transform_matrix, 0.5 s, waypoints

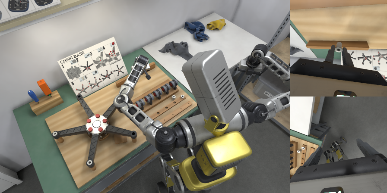R 300 -380 257, 0 0 -100, -57 -82 0, 110. L 626 168 152, 39 1 -92, -4 100 -1, 24. Base. Camera -231 401 1124, 55 -18 -81, -31 -95 -1
right matrix: 0.819 -0.574 -0.001 0.300 -0.574 -0.819 0.002 -0.380 -0.002 -0.001 -1.000 0.257; gripper: 0.110
left matrix: -0.920 -0.038 0.390 0.626 -0.038 0.999 0.007 0.168 -0.390 -0.009 -0.921 0.152; gripper: 0.024
base: 0.000 0.000 0.000

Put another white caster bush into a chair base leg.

left matrix: -0.857 -0.384 0.343 0.610 -0.356 0.923 0.145 0.351 -0.373 0.002 -0.928 0.174; gripper: 0.020
